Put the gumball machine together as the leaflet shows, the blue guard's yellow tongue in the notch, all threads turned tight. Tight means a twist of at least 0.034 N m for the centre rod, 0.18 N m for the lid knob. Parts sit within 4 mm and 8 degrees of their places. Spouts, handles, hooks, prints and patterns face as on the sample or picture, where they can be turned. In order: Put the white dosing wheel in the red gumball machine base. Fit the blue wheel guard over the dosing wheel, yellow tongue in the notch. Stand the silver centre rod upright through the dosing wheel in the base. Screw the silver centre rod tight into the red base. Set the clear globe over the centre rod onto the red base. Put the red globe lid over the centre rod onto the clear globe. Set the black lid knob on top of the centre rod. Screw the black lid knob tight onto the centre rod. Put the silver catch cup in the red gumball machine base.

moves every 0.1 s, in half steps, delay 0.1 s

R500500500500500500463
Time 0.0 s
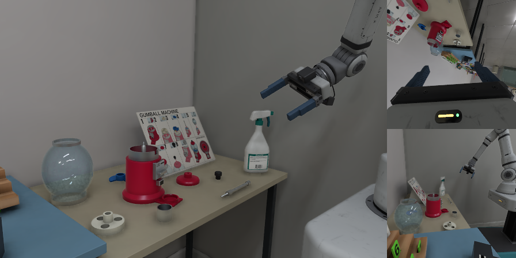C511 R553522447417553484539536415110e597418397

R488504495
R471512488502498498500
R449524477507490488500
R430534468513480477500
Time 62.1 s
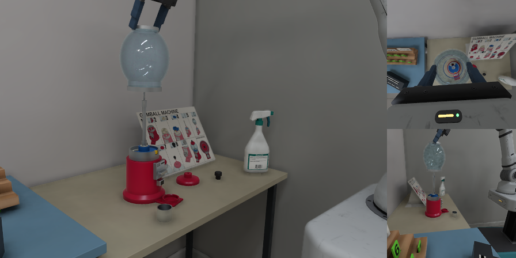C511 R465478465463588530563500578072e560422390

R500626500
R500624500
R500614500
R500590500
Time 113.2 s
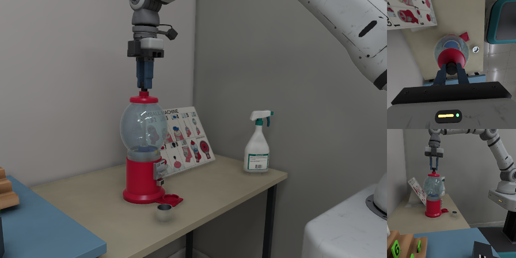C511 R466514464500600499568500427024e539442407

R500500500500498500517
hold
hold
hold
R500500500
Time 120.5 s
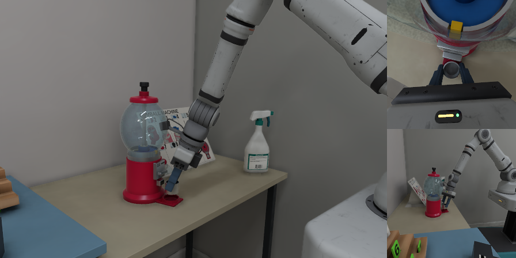C511 R486583454463593505514501599037e541448418

R500500498
R500504496
R498508494
R498510494
R500510496
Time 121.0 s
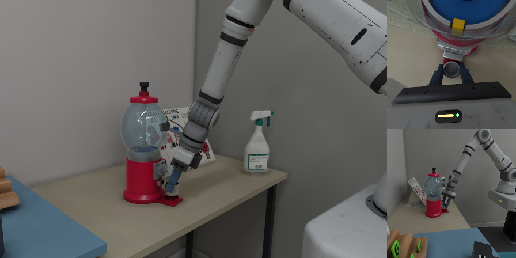C511 R486584454463593505514501599037e540448418

R500510498
R500508500
R500508500
R500508500
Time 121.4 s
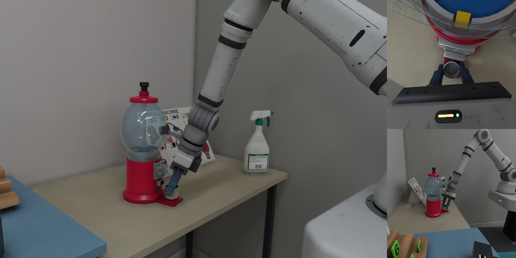C511 R486586453463593505514501599037e539449419

R500510500
R500510500
R502510500
hold
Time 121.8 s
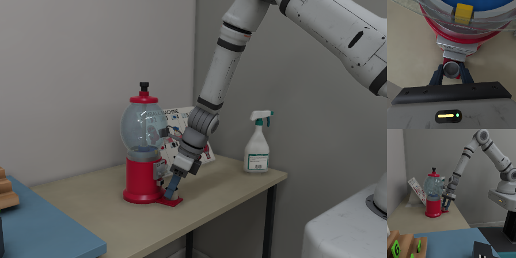C511 R486588453463593505514501599037e539451419

R500504498
hold
hold
R500502498500500498511
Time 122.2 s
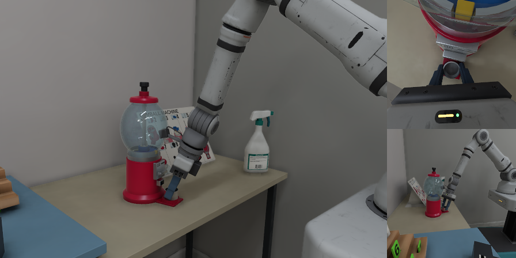C511 R486588453463593505514500599037e538451419

R500500498
hold
R502500500
hold
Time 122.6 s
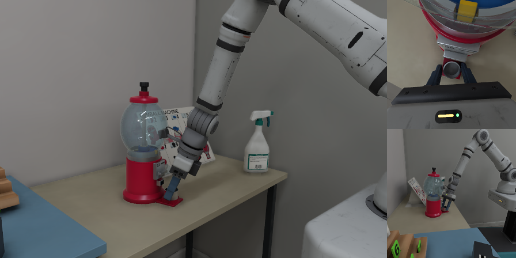C511 R486588453464593505514500599049e538451419

hold
hold
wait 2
R506480498
R514462499
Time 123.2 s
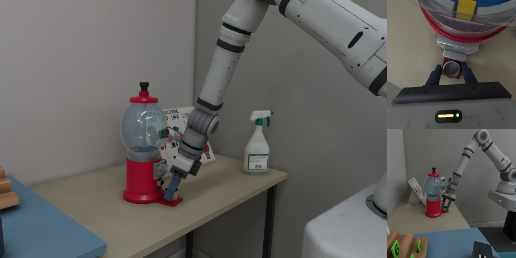C511 R486588453464593505514500599048e538451419

R524452509498502502500
R529456526496506502500
R535458558494516502500
R538460584492524504531
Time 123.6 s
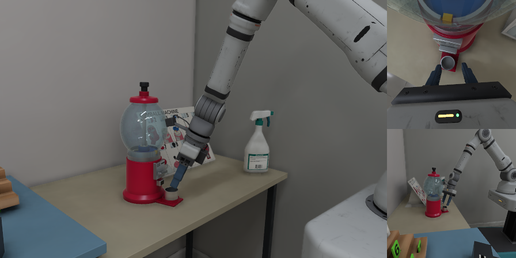C511 R491579457463593505517502598048e544445418

R540462610494534504500
R538462622500538504500
R528466618508538502500
R519472603512534503500
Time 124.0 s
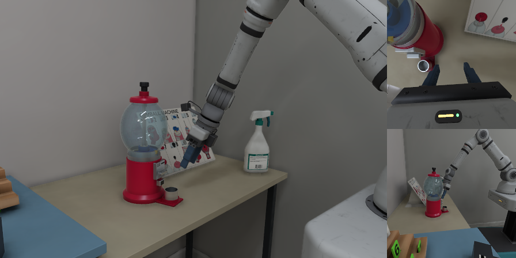C511 R499571478462592511539505592063e552444423

R512482577510522501500
R509488553506512500500
R505494526
hold
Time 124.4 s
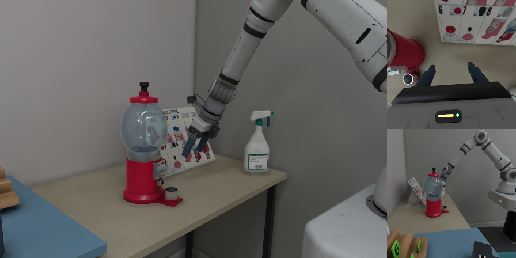C511 R501568493464591521552501586079e555445427

hold
R500500500
hold
hold
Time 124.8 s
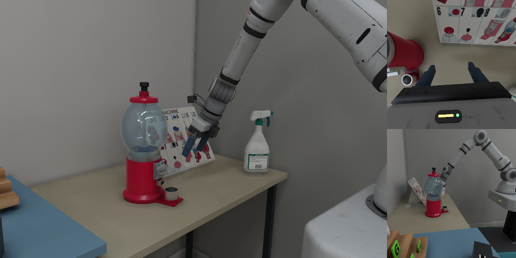C511 R501568493464591522552500585079e555446427

hold
hold
hold
hold
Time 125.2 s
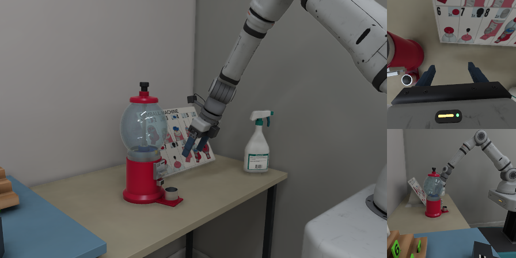C511 R501568493464591522552500585079e555446427

done
